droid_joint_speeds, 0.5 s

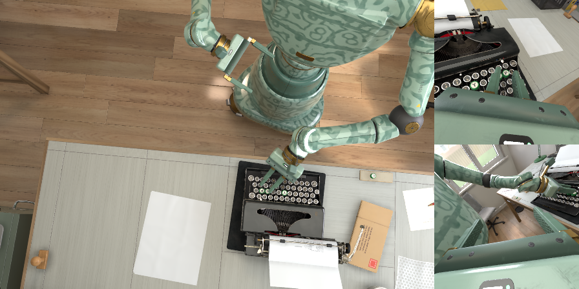R joints -14 30 3 138 -108 84 -66, 276 -113 283, 12 96 -26, 95 -19 -27, 110. L joints 43 23 -71 90 159 59 49, 560 48 109, 78 -24 -57, -29 -96 0, 25. Torso joints 376. Base. Camera 709 -72 1384, -16 -7 -98, -38 92 0

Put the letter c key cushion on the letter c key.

[0.00, 0.00, 0.00, 0.00, 0.00, 0.00, 0.00, 0.00, -0.34, 0.54, 0.11, 0.56, -0.34, 0.26, 0.26, 0.77, 0.000, 0.000, 0.000, 0.000]
